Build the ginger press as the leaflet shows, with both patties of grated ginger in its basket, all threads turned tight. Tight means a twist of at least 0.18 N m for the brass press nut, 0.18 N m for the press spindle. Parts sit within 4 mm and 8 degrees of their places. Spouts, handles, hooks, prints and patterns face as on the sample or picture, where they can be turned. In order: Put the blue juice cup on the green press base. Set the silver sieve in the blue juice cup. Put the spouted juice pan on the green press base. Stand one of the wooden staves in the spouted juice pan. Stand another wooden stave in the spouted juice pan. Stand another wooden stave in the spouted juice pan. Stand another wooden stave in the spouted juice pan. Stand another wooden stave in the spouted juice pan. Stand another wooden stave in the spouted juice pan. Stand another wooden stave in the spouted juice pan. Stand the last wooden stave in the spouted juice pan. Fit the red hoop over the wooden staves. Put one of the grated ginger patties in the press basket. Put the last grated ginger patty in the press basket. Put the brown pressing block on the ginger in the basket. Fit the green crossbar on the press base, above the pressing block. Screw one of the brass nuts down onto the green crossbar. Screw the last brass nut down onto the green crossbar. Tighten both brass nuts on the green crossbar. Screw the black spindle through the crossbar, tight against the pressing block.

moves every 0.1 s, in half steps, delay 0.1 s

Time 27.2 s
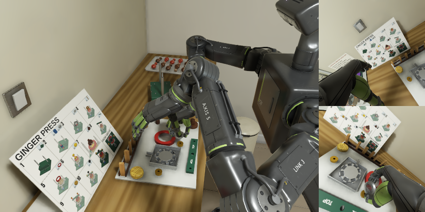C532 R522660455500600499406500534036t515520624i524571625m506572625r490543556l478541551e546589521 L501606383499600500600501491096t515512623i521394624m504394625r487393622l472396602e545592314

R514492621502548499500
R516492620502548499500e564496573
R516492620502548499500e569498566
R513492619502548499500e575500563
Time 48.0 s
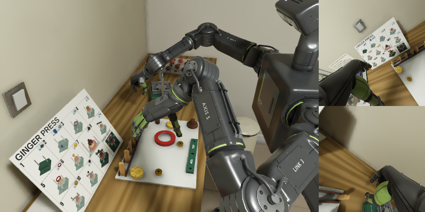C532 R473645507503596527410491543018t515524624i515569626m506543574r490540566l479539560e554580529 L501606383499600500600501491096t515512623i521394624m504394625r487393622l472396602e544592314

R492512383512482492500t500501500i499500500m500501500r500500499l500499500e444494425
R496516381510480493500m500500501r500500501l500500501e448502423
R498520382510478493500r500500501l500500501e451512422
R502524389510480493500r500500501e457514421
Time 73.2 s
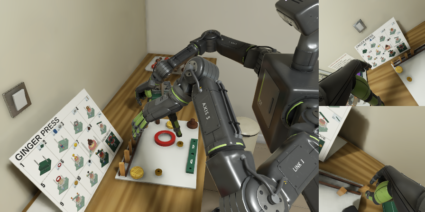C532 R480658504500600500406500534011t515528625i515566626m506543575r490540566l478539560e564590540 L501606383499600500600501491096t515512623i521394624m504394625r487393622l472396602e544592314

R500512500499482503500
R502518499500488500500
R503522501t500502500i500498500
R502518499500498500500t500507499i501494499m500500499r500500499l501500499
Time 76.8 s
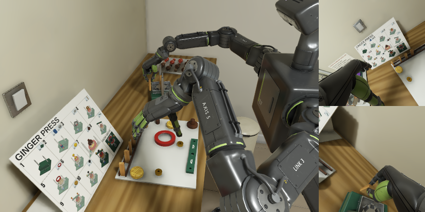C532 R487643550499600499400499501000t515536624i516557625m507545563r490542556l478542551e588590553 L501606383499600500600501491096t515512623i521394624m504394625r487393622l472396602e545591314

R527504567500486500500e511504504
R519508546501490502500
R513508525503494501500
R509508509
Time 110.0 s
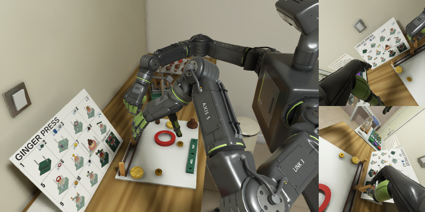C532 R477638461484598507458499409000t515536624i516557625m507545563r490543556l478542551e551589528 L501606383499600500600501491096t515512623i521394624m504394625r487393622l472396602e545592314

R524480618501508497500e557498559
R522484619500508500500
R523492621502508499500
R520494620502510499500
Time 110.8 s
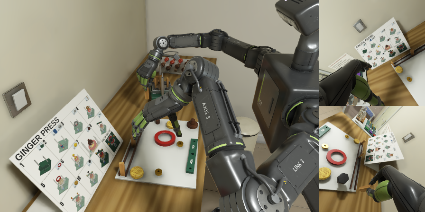C532 R485637514486599508446499416000t515536624i516557625m507545563r490543556l478542551e576592548 L501606383499600500600501491096t515512623i521394624m504394625r487393622l472396602e544592315

R521512617502512499500
R523514616500512500500
R522516610500510500500e523504511
R524518605500510500500e517502507
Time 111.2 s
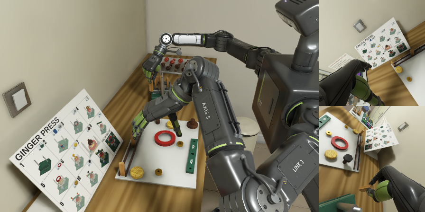C532 R490640540487599509439499421000t515536624i516557625m507545563r490543556l478542551e583594551 L501606383499600500600501491096t515512623i521394624m504394625r487393622l472396602e544592314

R526518586503510501500
R527518562503508501500
R521512537
R516512514500502500500
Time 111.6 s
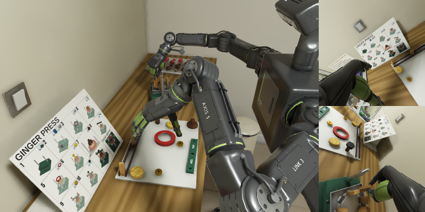C532 R494645555487599511435499424000t515536624i516557625m507545563r490543556l478542551e587595553 L501606383499600500600501491096t515512623i521394624m504394625r487393622l472396602e544592314

R508506503
hold
hold
hold
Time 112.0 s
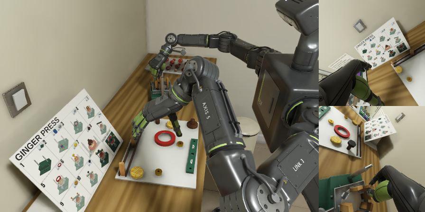C532 R495646555487599511435499424000t515536624i516557625m507545563r490543556l478542551e587596553 L501606383499600500600501491096t515512623i521394624m504394625r487393622l472396602e544592314

hold
hold
R502496495
R501496493
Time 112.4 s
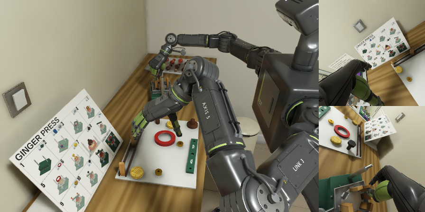C532 R495646555487599511435499424000t515536624i516557625m507545563r490543556l478542551e587596553 L501606383499600500600501491096t515512623i521394624m504394625r487393622l472396602e544592314

hold
hold
R509498500501498502500
R513498503502496504500
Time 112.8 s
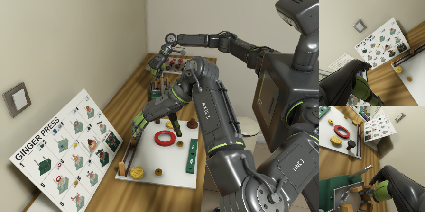C532 R495646555486598511435499424000t515536624i516557625m507545563r490543556l478542551e588596553 L501606383499600500600501491096t515512623i521394624m504394625r487393622l472396602e544592314

R511502504
R506506499
R503508496501500502500
R501510497
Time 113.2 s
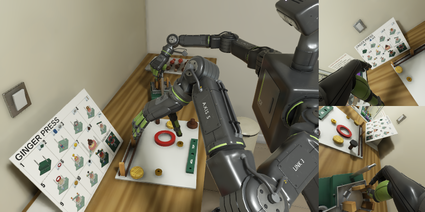C532 R497648556485598511436499423000t515536624i516557625m507545563r490543556l478542551e590596554 L501606383499600500600501491096t515512623i521394624m504394625r487393622l472396602e544592314

R502512499
R502510499
R501504497
hold
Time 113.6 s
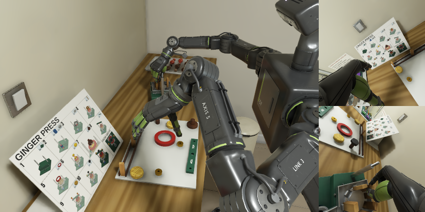C532 R496650556484598511436499423000t515536624i516557625m507545563r490543556l478542551e590597554 L501606383499600500600501491096t515512623i521394624m504394625r487393622l472396602e544592314

hold
hold
R504496498t501507498i501493498
Rt500501500i500499500
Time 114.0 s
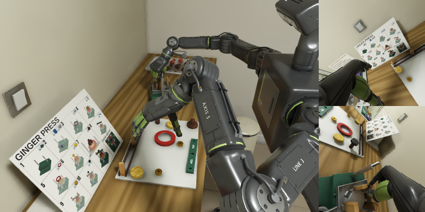C532 R497650556484598511436499423000t515536624i516557625m507545563r490543556l478542551e590597554 L501606383499600500600501491096t515512623i521394624m504394625r487393622l472396602e544592314

R502494499t500498500i500502500
Rt500496500i500504500
Rt500495500i499506500m500500502r500499502l500499502
Rt500495500m500497504r500496503l500499504
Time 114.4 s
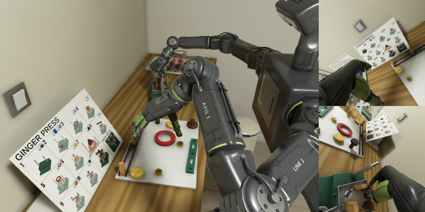C532 R497650556484598511436499423006t515532624i516561625m507545563r490543556l478541552e590597554 L501606383499600500600501491096t515512623i521394624m504394625r487393622l472396602e544592314

Rm500500506r500499505l500499503
Rm500498506r500499503l501499505
Rm500500507r500501505
Rl501499504
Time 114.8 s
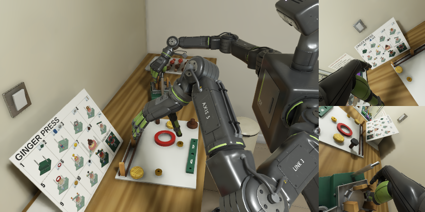C532 R497650556484598511436499423010t515529624i515565626m507543570r490541561l479540557e590597554 L501606383499600500600501491096t515512623i521394624m504394625r487393622l472396602e544592314

Rm499501504
Rr500500502
R503494496t500499500i500501500l500500501
R503486496m500500501
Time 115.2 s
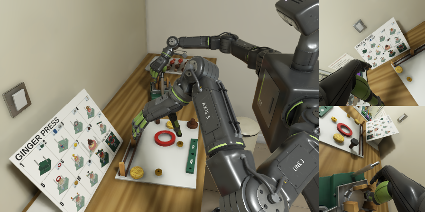C532 R497650556484598511436499423011t515529624i515565626m506543574r490541565l479539559e590597554 L501606383499600500600501491096t515512623i521394624m504394625r487393622l472396602e544592314

R501474497r500499501
R498460492498502501500
R491456478497506499500r500499501
R476460456497516499500
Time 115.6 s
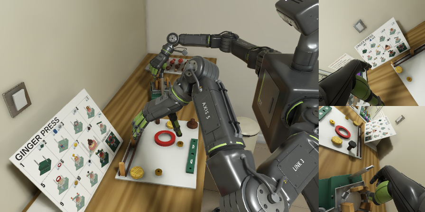C532 R496643554485598511434498425012t515528624i515566626m506543574r490540566l479539560e590595554 L501606383499600500600501491096t515512623i521394624m504394625r487393622l472396602e544592314

R463470431496526500500e485486497
R457484412493534499500e481486494 Le501496502
R454494396491538500500e473488491
R454502387491542500500
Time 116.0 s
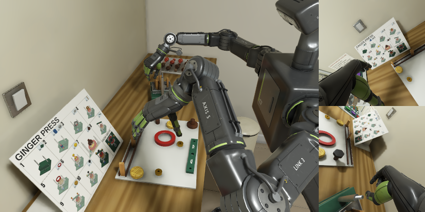C532 R486640536488599509418495442012t515528624i515566626m506543574r490540566l479539560e585593552 L501606383499600500600501491096t515512623i521394624m504394625r487393622l472396602e545591314

R458506387491544500500
R465514383490544498500
R469518381492546497500
R472520384493546499500e431492461
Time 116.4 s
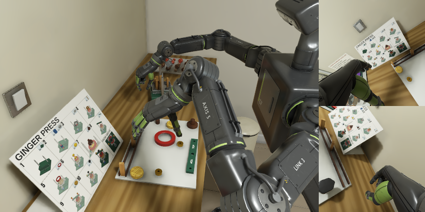C532 R478643510492599506404494472012t515528624i515566626m506543574r490540566l479539560e574591547 L501606383499600500600501491096t515512623i521394624m504394625r487393622l472396602e545591314

R475522385493546499500e420496449
R480524385493546499500e417502439
R483524383495548498500
R486526384494548496500
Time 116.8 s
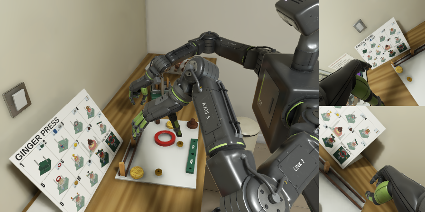C532 R473649485495600504400495507012t515528624i515566626m506543574r490540566l479539560e556591534 L501606383499600500600501491096t515512623i521394624m504394625r487393622l472396602e545592314

R490526384494546496500
R495526393496544497500e427514400
R498522403496540497500e439512398
R500518420496532497500
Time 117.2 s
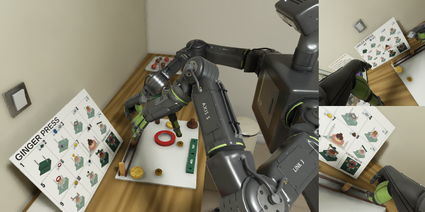C532 R472654460498600501408498539012t515528624i515566626m506543574r490540566l479539560e541594512 L501606383499600500600501491096t515512623i521394624m504394625r487393622l472396602e545591314

R503516440497524499500
R502508461497516499500
R503504480499510498500
R504500494500504500500
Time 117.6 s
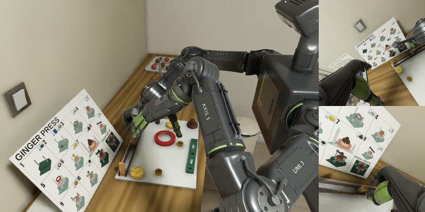C532 R472657450500600500414500551012t515528624i515566626m506543574r490540566l479539560e537597501 L501606383499600500600501491096t515512623i521394624m504394625r487393622l472396602e544592314

hold
hold
hold
hold
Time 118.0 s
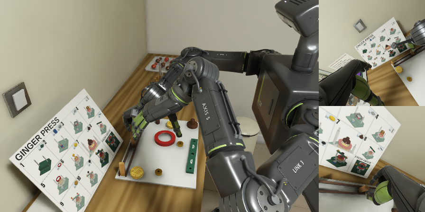C532 R472657450500600500414500551012t515528624i515566626m506543574r490540566l479539560e537597501 L501606383499600500600501491096t515512623i521394624m504394625r487393622l472396602e545592314

R502498504
R501498506
hold
hold
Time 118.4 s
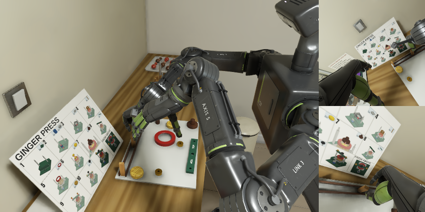C532 R472657451500600500414500551012t515528624i515566626m506543574r490540566l479539560e537597501 L501606383499600500600501491096t515512623i521394624m504394625r487393622l472396602e545592314

hold
R502504499498496501500
R501512497498494501500
R502520499499494503500
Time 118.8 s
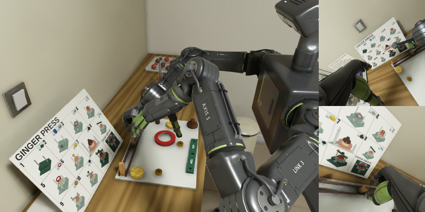C532 R472659450500600499413500549012t515528624i515566626m506543574r490540566l479539560e537598502 L501606383499600500600501491096t515512623i521394624m504394625r487393622l472396602e545592314

R502522499499494503500t500503500i500496499
R501520502t500504499i500494498m500500499l500500499
R501516502500500500500t500503500i500497500m500501500l501500500
R503508501t500503499i500496499m500500499
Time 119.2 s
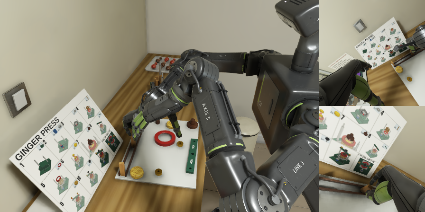C532 R471664450499600499412499547006t515531624i515561625m506543574r490540566l479539559e537601502 L501606383499600500600501491096t515512623i521394624m504394625r487393622l472396602e545592314

Rt501507498i501493498m500500497r500500498l500500498
R503498501t500501500i500499500m500500501r499500500l499500500
Rt500504499i500496499m500500499r500501498l500500499
Rt500508498i501492498m500500497r500500497l500500497
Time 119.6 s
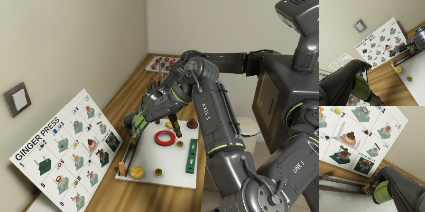C532 R472664450499600499412499547003t515534623i516559625m506543573r490540565l478539559e537601502 L501606383499600500600501491096t515512623i521394624m504394625r487393622l472396602e545592314

Rt501511497i502489496m500500497l501501497
Rm500500497r500500497
Rt501511497m500500497r500500497l501501498
Rl500500498
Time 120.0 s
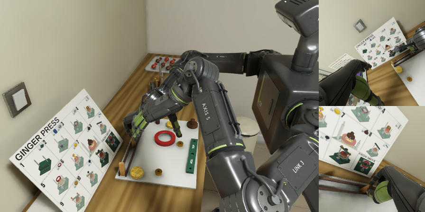C532 R471664450499600499412499547000t515536623i516557624m506544569r490540561l479540556e537601502 L501606383499600500600501491096t515512623i521394624m504394625r487393622l472396602e545592314

Ri501490497m500500497r500500497l500500498
R503496501m500500497r500501497l500500498
R503488501
R504476503t502511497i502489496m500500497l500501498
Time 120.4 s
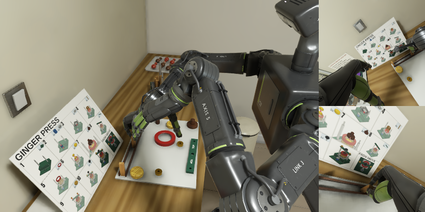C532 R472663450499600499412499547000t515536623i516557625m507544566r490541558l479540553e537601502 L501606383499600500600501491096t515512623i521394624m504394625r487393622l472396602e545592314

R506460508r499501498
R512450514
R528446533500502500500i502488496m500501498l500501499e513468538
R546452555500504500500r500502499e527466562
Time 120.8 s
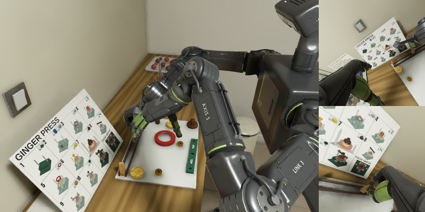C532 R474653453498600499412499548000t516536624i516557625m507544563r490542556l478541551e539596507 L501606383499600500600501491096t515512623i521394624m504394625r487393622l472396602e545592314

R560460579499506498500e542472582
R569466593499506498500
R572470598500506500500
R570472599500506500500
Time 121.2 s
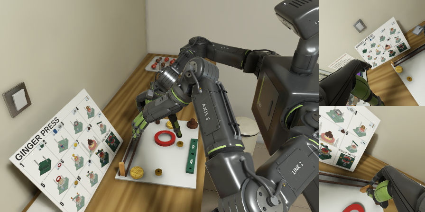C532 R488646472498600499414499551000t516536624i516557625m507545562r490543556l478542551e550591526 L501606383499600500600501491096t515512623i521394624m504394625r487393622l472396602e544592315

R567478601499508498500e577490580
R566480603501508497500e587492579
R562482605501506497500e594496571
R559484607500506500500e601502563
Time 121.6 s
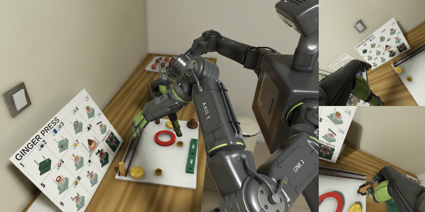C532 R502642495499600499417500556000t516536624i516557625m507545562r490543556l478542551e569590544 L501606383499600500600501491096t515512623i521394624m504394625r487393622l472396602e545592314

R554482607500506500500e607506556
R552482611500506500500e608508544
R545484612500506500500e604508532
R540486614502508499500
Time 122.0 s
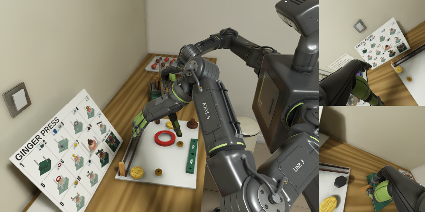C532 R513638519498600499420499560000t516536624i516557625m507545562r490543556l478542551e593591555 L502606383499600500600501491096t515512623i521394624m504394625r487393622l472396602e545592314

R531492614501508497500
R521496617500506500500
R507508611500506500500
R494516599502506499500
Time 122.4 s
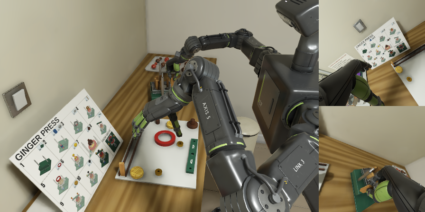C532 R517639545499600498423500564000t516536624i516557625m507545562r490543556l478542551e609594557 L502606383499600500600501491096t515512623i521394624m504394625r487393622l472396602e544592314

R480526571
R470532542501502502500
R471526519501502502500
R482516505
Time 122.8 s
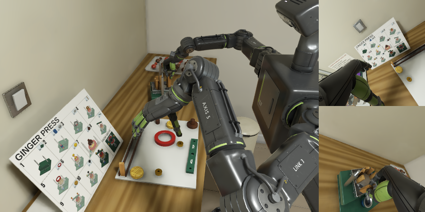C532 R511645557499600498424500565000t516536624i516557625m507545562r490543556l478542551e606594557 L501606383499600500600501491096t515512623i521394624m504394625r487393622l472396602e544592314

R492506497
hold
hold
hold
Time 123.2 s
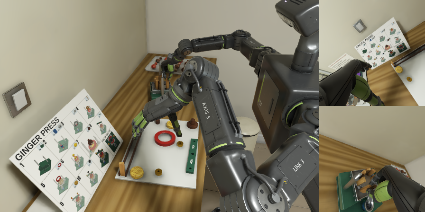C532 R510646557499600499424500565000t516536624i516557625m507545562r490543556l478542551e605594557 L502606383499600500600501491096t515512623i521394624m504394625r487393622l472396602e544592314

hold
hold
R502496495
R501496493
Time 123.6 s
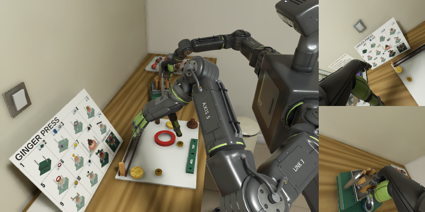C532 R510646556499600499424500565000t516536624i516557625m507545562r490543556l478542551e605594557 L501606383499600500600501491096t515512623i521394624m504394625r487393622l472396602e544592314

hold
hold
hold
R498496501502500499500
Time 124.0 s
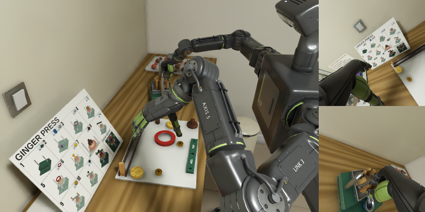C532 R510646556499600499424500565000t516536624i516557625m507545562r490543556l478542551e605594557 L501606383499600500600501491096t515512623i521394624m504394625r487393622l472396602e544592314

R496496504504502500500
R493496504504502500500
R495498503504502500500
R498502501
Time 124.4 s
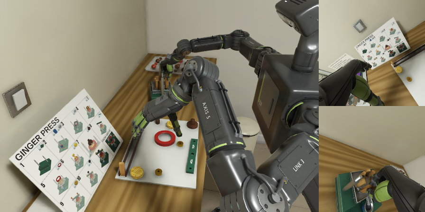C532 R508646557499600502425498566000t516536624i516557625m507545562r490543556l478542551e603594556 L501606383499600500600501491096t515512623i521394624m504394625r487393622l472396602e544592314

R502506499
R502508499
R502510499
R501510497
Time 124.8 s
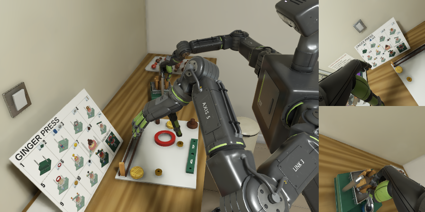C532 R508649557499600502425498566000t516536624i516557625m507545562r490543556l478542551e603595556 L501606383499600500600501491096t515512623i521394624m504394625r487393622l472396602e544592314

R501510497
hold
hold
hold
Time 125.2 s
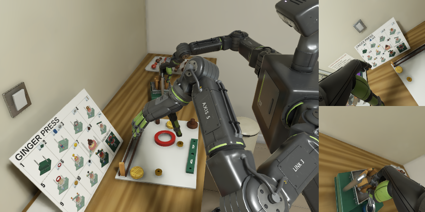C532 R508650557499600502425498566000t516536624i516557625m507545562r490543556l478542551e602595556 L501606383499600500600501491096t515512623i521394624m504394625r487393622l472396602e544592314

R504496498t501506498i501495498
Rt500501500i500499500
Rt500498500i500502500
R501496497t500496500i499504500
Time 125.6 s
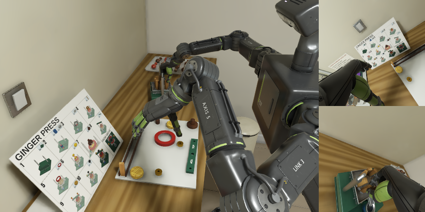C532 R508650557499600502425498566002t515535624i516558625m507545562r490543556l478542551e603595556 L501606383499600500600501491096t515512623i521394624m504394625r487393622l472396602e544592314

hold
hold
R502486499t500497500i500503500m500499505r500498504l501498503
R504474498t500497500i500503500m500499504l500499503
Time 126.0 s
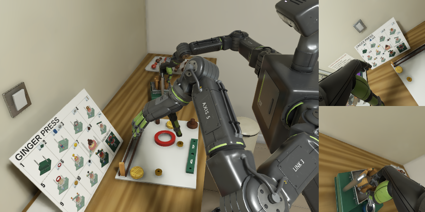C532 R508649557499600502425498566007t515531624i516562625m507545563r490543556l478542551e603595556 L501606383499600500600501491096t515512623i521394624m504394625r487393622l472396602e544592314

R503454496500498500500m500499508r500498507l500499504
R500436491500496500500m500500504r500500504l500499502
R494420474501490502500i500501500r500500503l501498504
R486416455501480502500t500499501m500500502r500500502e487480497
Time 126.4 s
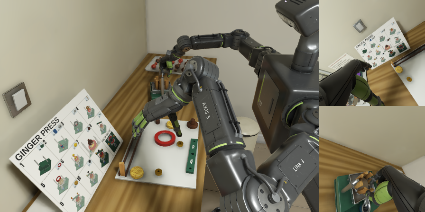C532 R507637555498600502423497563010t515529624i516565625m507544570r490541562l478540556e603593556 L501606383499600500600501491096t515512623i521394624m504394625r487393622l472396602e544592314

R474426430500468504500r500500502l501499503e477476494
R463442409502458508500m500500502r500500502
R460464395505452509500m500500502r500500502l500500502
R458478387505450509500m499500502
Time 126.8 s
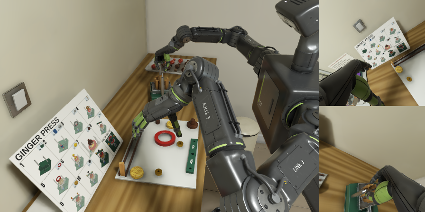C532 R500624537493600503408492538012t515528625i516566625m507543572r490541565l479539559e597589555 L501606383499600500600501491096t515512623i521394624m504394625r487393622l472396602e544592314

R462492385505450509500m499500502r500499501
R464500386505450509500m500500502
R465506383505450511500
R468512384507450510500e445496481
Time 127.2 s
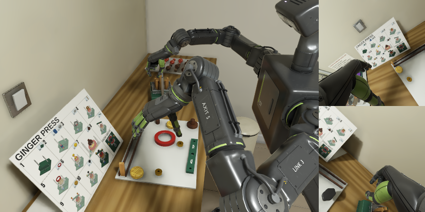C532 R491624511485599503401485500012t515528625i516566625m506543574r490540566l479539560e586589552 L501606383499600500600501491096t515512623i521394624m504394625r487393622l472396602e544592315

R470516383509450509500e441494476
R470518383509452509500e435496470
R471522385509452509500
R472524387509454509500
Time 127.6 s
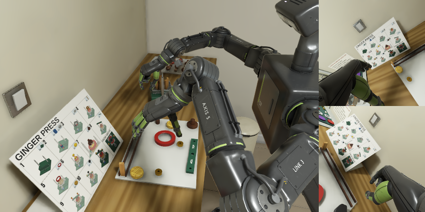C532 R484629486478597504409481462012t515528625i516566625m507543574r490540566l479539560e572588546 L501606383499600500600501491096t515512623i521394624m504394625r487393622l472396602e544592314

R473526386512454510500
R475528385513454509500e427502445
R476530387513456509500
R476532387513456509500
